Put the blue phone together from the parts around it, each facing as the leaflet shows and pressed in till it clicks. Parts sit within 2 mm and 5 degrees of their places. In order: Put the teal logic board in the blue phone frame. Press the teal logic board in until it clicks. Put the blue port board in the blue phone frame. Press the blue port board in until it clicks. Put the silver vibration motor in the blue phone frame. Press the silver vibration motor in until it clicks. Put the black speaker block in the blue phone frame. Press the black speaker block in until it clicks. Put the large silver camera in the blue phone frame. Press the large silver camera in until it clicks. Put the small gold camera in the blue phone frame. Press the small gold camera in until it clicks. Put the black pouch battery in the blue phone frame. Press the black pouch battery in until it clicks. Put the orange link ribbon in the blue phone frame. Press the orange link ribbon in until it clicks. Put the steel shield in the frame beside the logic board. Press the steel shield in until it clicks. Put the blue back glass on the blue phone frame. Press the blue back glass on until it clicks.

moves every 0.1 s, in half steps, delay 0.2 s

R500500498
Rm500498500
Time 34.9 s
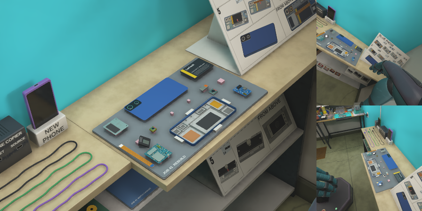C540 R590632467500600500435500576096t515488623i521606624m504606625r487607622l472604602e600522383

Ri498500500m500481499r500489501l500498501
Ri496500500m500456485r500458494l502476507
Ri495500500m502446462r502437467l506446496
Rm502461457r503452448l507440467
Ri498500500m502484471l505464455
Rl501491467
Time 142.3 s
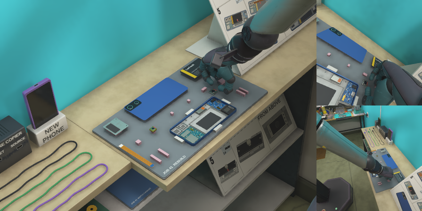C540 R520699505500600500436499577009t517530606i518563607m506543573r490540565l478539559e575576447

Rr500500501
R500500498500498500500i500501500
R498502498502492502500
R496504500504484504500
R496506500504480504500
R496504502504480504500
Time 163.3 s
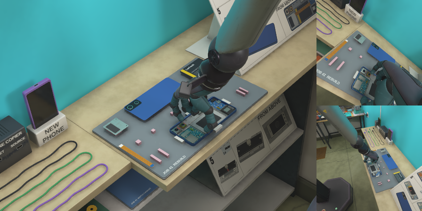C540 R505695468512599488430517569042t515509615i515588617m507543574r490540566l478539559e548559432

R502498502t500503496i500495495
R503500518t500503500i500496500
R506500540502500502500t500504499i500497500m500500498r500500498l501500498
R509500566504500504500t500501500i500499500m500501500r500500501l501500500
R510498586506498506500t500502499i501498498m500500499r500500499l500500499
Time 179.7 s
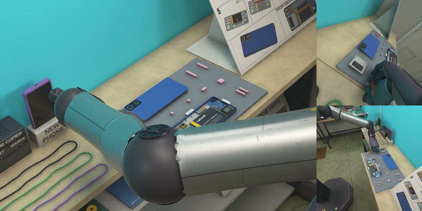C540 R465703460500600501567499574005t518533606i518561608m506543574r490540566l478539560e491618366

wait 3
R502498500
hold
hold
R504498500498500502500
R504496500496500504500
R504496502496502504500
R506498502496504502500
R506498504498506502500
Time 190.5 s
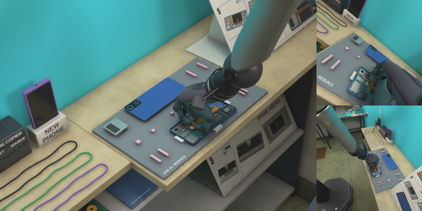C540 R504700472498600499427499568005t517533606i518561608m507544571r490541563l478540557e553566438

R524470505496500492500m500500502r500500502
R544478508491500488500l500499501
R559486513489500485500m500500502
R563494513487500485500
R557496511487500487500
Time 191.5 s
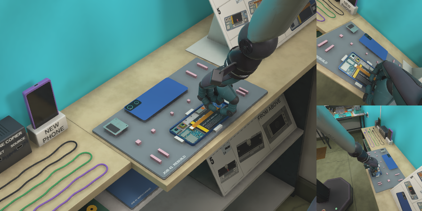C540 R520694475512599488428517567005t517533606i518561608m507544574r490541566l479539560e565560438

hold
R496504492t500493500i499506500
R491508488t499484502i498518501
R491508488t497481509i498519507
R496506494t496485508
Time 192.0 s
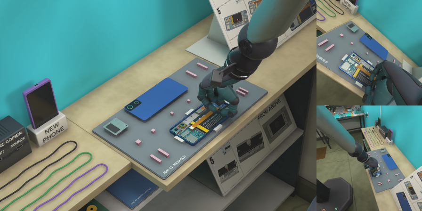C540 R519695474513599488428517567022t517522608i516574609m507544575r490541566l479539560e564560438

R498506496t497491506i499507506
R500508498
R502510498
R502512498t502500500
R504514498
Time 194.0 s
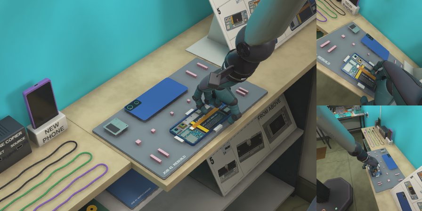C540 R518695474512599488428517567040t516510616i515585616m507544575r490541566l479539560e563560438

Ri500499500
hold
hold
R500498498
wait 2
R482498499502500502500t500504493i501495493
R460498500
R432498501504500504500t501504493i501496493
R414498500506500506500t500501500i500499500
R398498501508500508500t500503500i500497499m500500497r500500498l500501498
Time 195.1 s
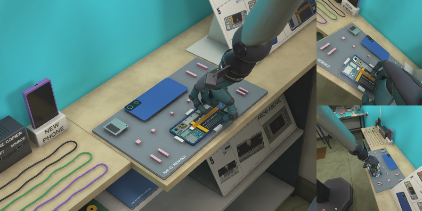C540 R514694474512599489428516567033t515514609i516579610m507544575r490541566l479539560e557560437

R388498502508502508500t500502499i500499499m499500499r500499500l501500500
R382498502508502508500t500503498i500498498m500500498r500500498l501500499
R382498502508502508500t500503498i500498498m500500498r500500497l500500498
R384498502508500508500t500499499i500501499m500500502r500500501l500500501
R388500500508500508500i500501500
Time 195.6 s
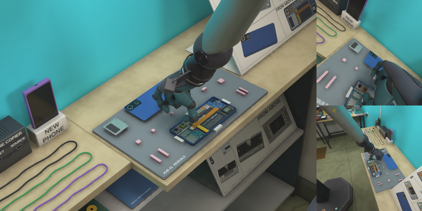C540 R489694474506600494428508569028t516518607i516576608m506544572r490540565l479539559e538564431

R396498501508500508500m500500502
R410500501506500508500
R432510501504500506500
R454520500504500504500
R476518499
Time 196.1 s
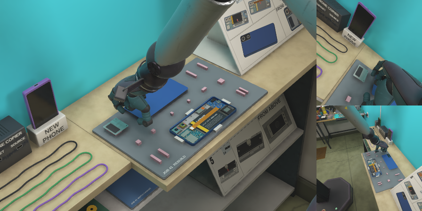C540 R464695475500600499428501569029t516517607i516577607m506544574r490540566l479539560e523571424

hold
hold
hold
hold
hold
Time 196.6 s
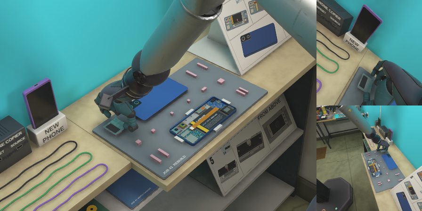C540 R461698475500600501428499569029t516517607i516577607m506544574r490540566l479539560e520574422

hold
R504498502
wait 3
R498504500
R494508500498502500500
R494512500
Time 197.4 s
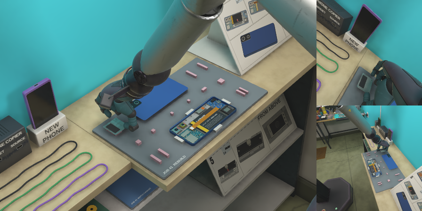C540 R461698475500600501428499569029t516517607i516577607m506544574r490540566l479539560e520574423

R496512500
R500510500
hold
hold
R502500500
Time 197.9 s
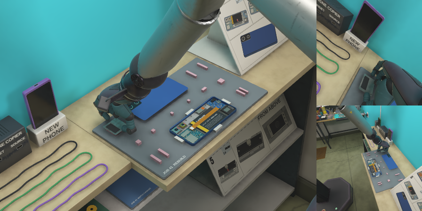C540 R460700475500600500428500570029t516517607i516577607m506544574r490540566l479539560e519577423

hold
hold
hold
Rt501505500i501495501
hold
Ri501495500
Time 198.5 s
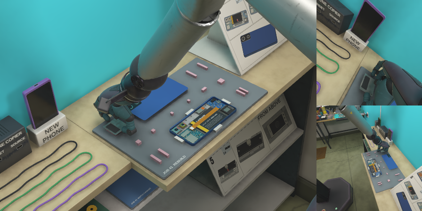C540 R460701475500600500428500570025t516519607i517574608m506544574r490540566l479539560e519577423

Rt500499499i500499499
Rt500501499i500498499m500500498r500500498l500500498
Rm500500497r500500497l500500497
Rm500500497r500500497
R504496498i500498500m500500497r500500497l501501498
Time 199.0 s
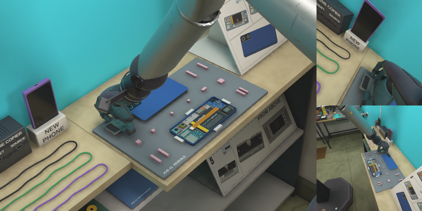C540 R460701475500600500428500570024t516520606i517572607m506544572r490540564l479539558e519577423

R504492498t500502500i500497500m500500497r500501498
R502488500l500501498
R502484500i500497499r500501499
hold
hold
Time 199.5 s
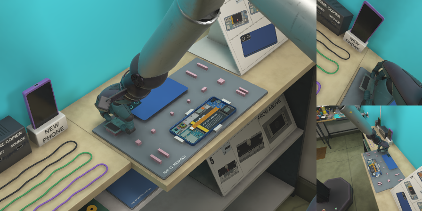C540 R460699475500600500428500570023t516520607i517572608m506544569r490541561l479540555e519576423

hold
hold
R520494495
R542492490500498502500
R569492484
R591496481498498500500t500502499i500497499
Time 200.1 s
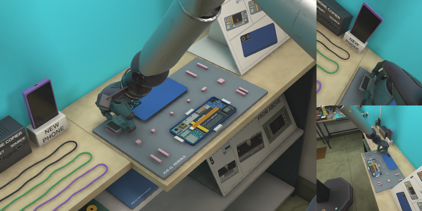C540 R462698474500600500428500569022t517521607i517571607m506544569r490541561l479540555e521573423

R609498478
R621500474496498500500
R621500474
R611498474498496500500
R595500477
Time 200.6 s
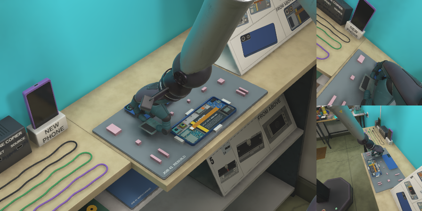C540 R488698469499600499427500568021t517521607i517571607m506544569r490541561l479540555e535565430

R579500482498498500500
R557508487
R538512492
R520512495498500498500
hold
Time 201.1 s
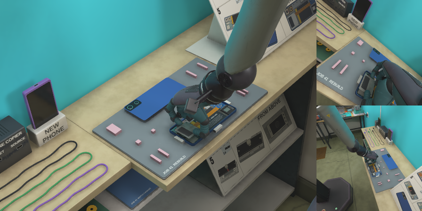C540 R502699467499600498426501567021t517521607i517571607m506544569r490541561l479540555e546563434

hold
hold
R500502498
R500504498
R500506498
R502504498
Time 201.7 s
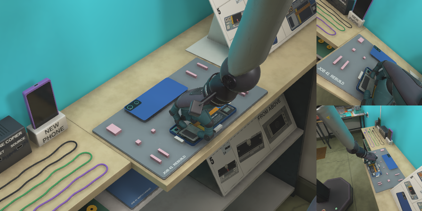C540 R503700466500600497426502567021t517521607i517571607m506544569r490541561l479540555e546564435

R502504498
hold
hold
hold
Rt500501500i500498500
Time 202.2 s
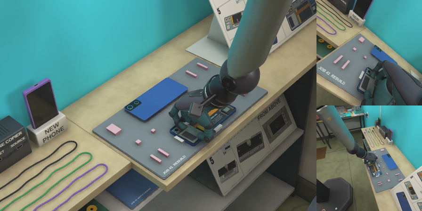C540 R503701466500600497426502567021t516522606i517571607m506544569r490541561l479540555e545565435

Rt500501500i500499500
Rt500498500i500502500
Rt498496500i499505500
Rt498495501i499505500
hold
Rt499495501
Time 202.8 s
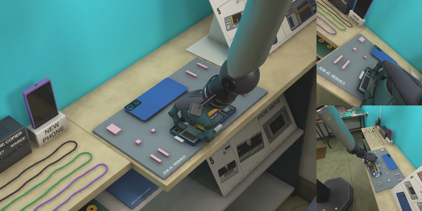C540 R503701466500600497426502567025t515520606i516575607m506544569r490541561l479540555e545565435

R504500498t500495501
R504498498
R502496498t502496500
R502494498
R502488498
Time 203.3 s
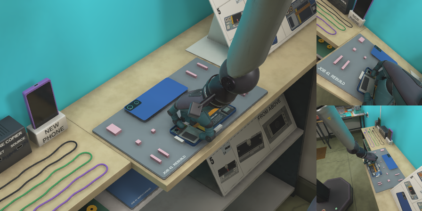C540 R503701466500600497426502567029t514516607i516576607m506544569r490541561l479540555e545564435

R502480498t500501499i500501500m500500501r500500501l500500501
R504470498t500502499m500500503r500500502l500500502
R510468492496500496500m500500504r500499503
R521472479491500488500m500500504r500499503l500500502
R531482470487500483500
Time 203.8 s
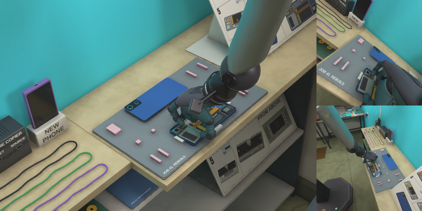C540 R503697466500600497426502567030t516516607i516577607m506544571r490541562l478540556e547560433

R532492466487498483500r500500502l500500501
R525496475489498487500m500500501l500500501
R515498485l501499502
R506498494498500496500
hold
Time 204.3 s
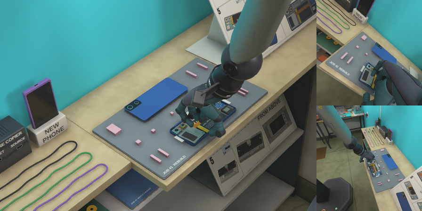C540 R509694460511599489427516566029t516516607i516577607m506544574r491540566l478540558e548556430

hold
hold
R510500509t499493508i499505508
R517500519
R519506519i499506506
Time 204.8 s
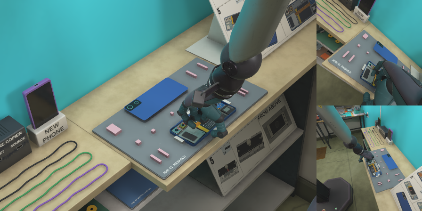C540 R510694460512599489427517566030t516516607i516577608m506544574r491540566l479539560e548556430

R513512513t500498502
R506514506
R504512502
R502506500
hold
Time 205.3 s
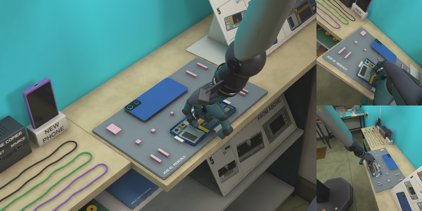C540 R512696463512599489427517566040t515509615i515585616m506544574r491540566l479539560e551558433

R504502498i500500501
hold
hold
R504500496
R504498496
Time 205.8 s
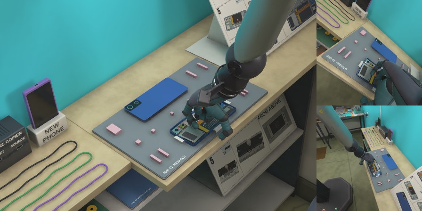C540 R512697463512599489427516566040t516509615i515584616m506544574r491540566l479539560e551558433

R502494496
R498490492
R491488488
R487488485
R487490485
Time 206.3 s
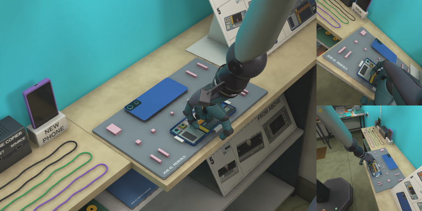C540 R512696462512599489427517566040t516509615i515584617m506544574r491540566l479539560e550557432

R491492488
hold
hold
hold
R500504498
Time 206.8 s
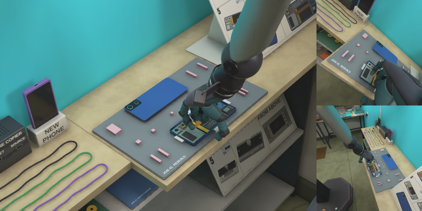C540 R510694460512599489427517566040t516509615i515584617m506544574r491540566l479539560e548555430

R500510498
R500512498
R502512500
R502512500
R502514500
R502514498
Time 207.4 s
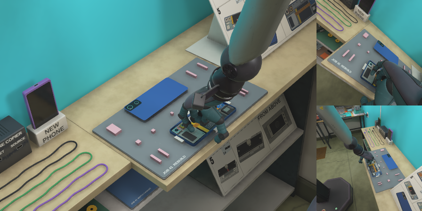C540 R510696460512599489427517566040t516509615i515584617m506544574r491540566l479539560e547558431

R504518498
R504520496
R506524496i500504502
R506522494
R508518492i500507503
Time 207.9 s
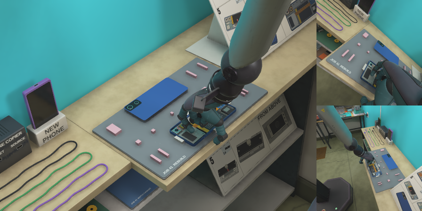C540 R509698461511599490427514567038t515509615i515580614m506544574r491540566l479539560e546559432

R508508492i500508504
R508498492i500509504
R506488492i500509504
R504480496498500496500i500508503
R495476510504500504500i500507501
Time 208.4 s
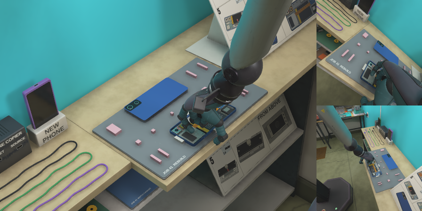C540 R509697460511599490427515567040t515509615i515583616m506544574r491540566l479539560e547558431

R489476523511500511500i500500499
R485480529517500517500i500496498
R485484529517500519500i500495499e502504504
R489490521513500513500e498504504
Re500504504
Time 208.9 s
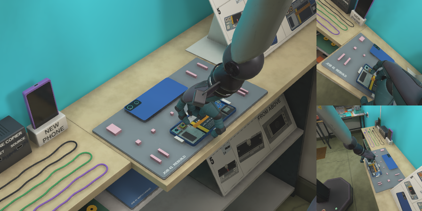C540 R507692465503600498426504567041t516509615i515586617m506544574r491540566l479539560e548556431

hold
hold
R502498498
hold
hold
Rt500500501i500501501m500500501
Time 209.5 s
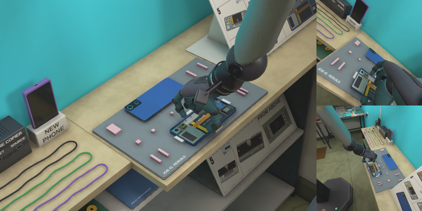C540 R506692467500600500426500567040t516509615i515585617m506544574r491540566l479539560e548557431

Rt500496505i501506505m499501512
Rt502489508i504513508m498514535
Rt496483506i505516506m499537545
Rt498486503i506512502m501557534
Rt502492500i505506499m502545514
Rt502496499m501526501
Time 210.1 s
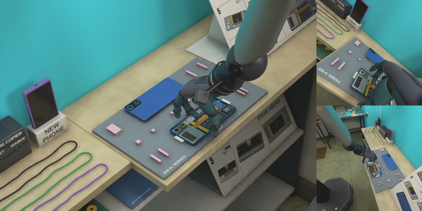C540 R506692467500600500426500567092t514490624i522605625m505591626r491540566l479539560e548557431

Rm500509499
hold
R496498506t499510501i500492500m500492500
R485498525m500489500
R470500548t500507502i500501500m500499501
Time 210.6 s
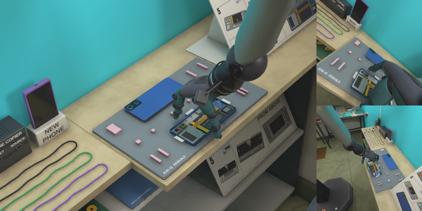C540 R505692467500600500426500567090t515494624i523597626m506601625r491540566l479539560e548557431

R455500568500502502500t500508501i500502500m500499500r499500498l500500498
R444498585t500504501i500499500m500498500r499500500l500500499
R439498595t500505500i500494500m500495500r500500498l500500499
R437496597500502500500i500500498r500501498l500500498
R440498589r500500497
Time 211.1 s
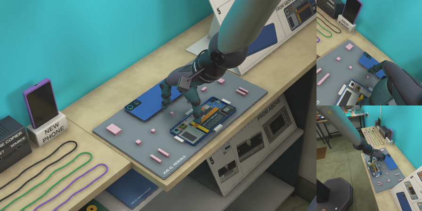C540 R495692482500600500426500568077t515502625i523592628m506596625r490540565l479539558e550564436

R450504575502502502500r500501497l500501498
R463516554502502502500t500495500i501501499r500500502l500500502
R478522535r500499503l500500502
hold
Rr500500502l500500501
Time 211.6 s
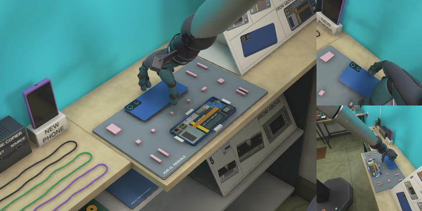C540 R484695498500600500427500569080t515500625i524594626m506595626r490540565l478540558e550576442

R500500498
hold
hold
hold
hold
R500498498
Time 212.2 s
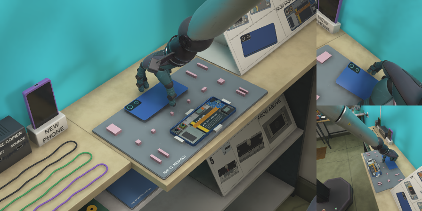C540 R483695498499600500428499569081t515499625i524594626m506595626r490540566l478539559e549577442

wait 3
R498502502
R496506502
R496512502
R498512500
R500510500
R502506498
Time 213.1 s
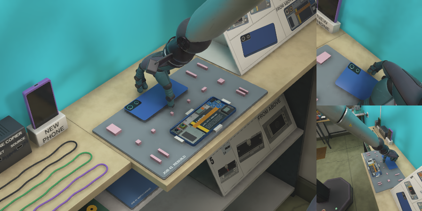C540 R483697499499600500428499569081t515499625i524594626m506595626r490540566l478539559e548579442

hold
R502500498
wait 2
Rt500502500i500496500m500496500
hold
R502500500i500496500m500496500
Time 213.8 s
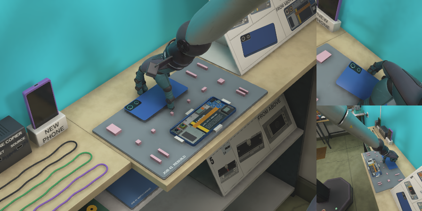C540 R483698499499600500428499569079t515499625i524593626m506594626r490540566l478539559e548580443

Rt500502500i500496500m500500499
hold
hold
Rt500503499
hold
Rt500499500i499500500m500499501
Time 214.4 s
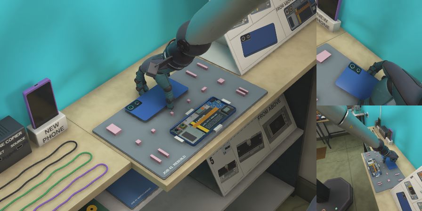C540 R483698499499600500428499569074t515501625i524589625m506592625r490540566l478539559e548580443

Rt500503501i499497500m500497500r500500499l501500500
Rt500505501m500496500r500500497l501500498
hold
Rr500500497l500500497
Ri500497500r500500497
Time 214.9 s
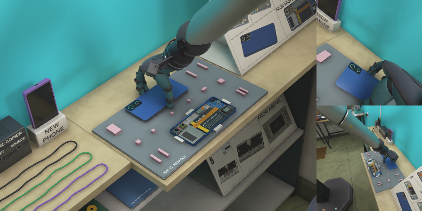C540 R483698499499600500427499569074t515502625i524589625m506591625r490540564l479540557e548580443

Rr500500497l500500498
hold
R502498498r500501498l500501498
R502494498
R502490498
R502484498
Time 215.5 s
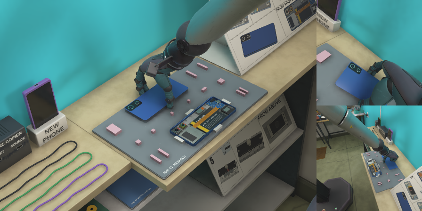C540 R483698499499600500427500569073t515502625i524588625m506592625r490541559l478540554e548580443

R502484498t500505500i500496500r500501499
R500490498
Rm500498500
Rt501505500i499496500
hold
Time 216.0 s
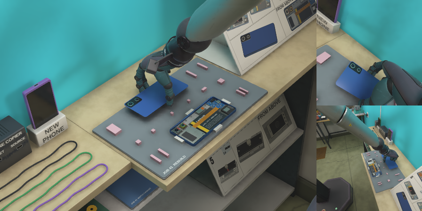C540 R483696499499600500428499569071t515503625i524588625m506589625r490542559l478541553e548578442

hold
R513496489
R527494479
R544494466502502500500
R556496455502502498500
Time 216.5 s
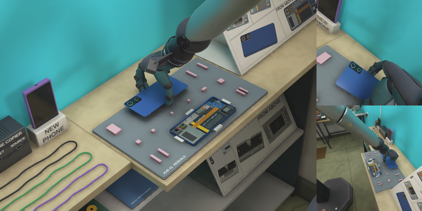C540 R484696498499600500427499569071t515503624i523588625m506589625r490542559l478541553e549577442

R565498445500502498500
R573498440
R575498440500502498500
R569500444
R556500451
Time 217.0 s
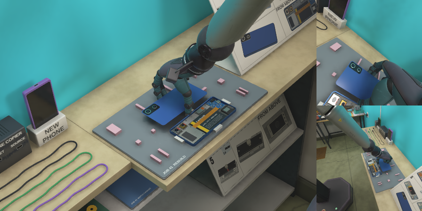C540 R499695486500600501429499570071t515503624i523588625m506589625r490542559l478541553e551567438

R548500460
R537502470
R527504479
R515502489500500498500
hold
